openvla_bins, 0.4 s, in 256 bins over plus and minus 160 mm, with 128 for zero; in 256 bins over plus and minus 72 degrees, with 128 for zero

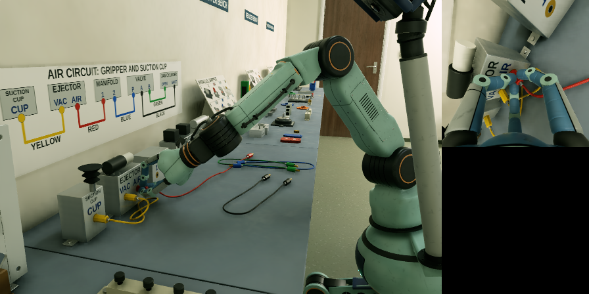R -193 100 878, -77 50 41, 55 83 2, 5, tips 0 -6 141, 12 4 144, -12 4 144. Base. Camera 371, 0 -97 -26

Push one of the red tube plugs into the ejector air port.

132 128 127 128 128 128 0 128 123 131 139 133 138 118 133 137 128 128 128
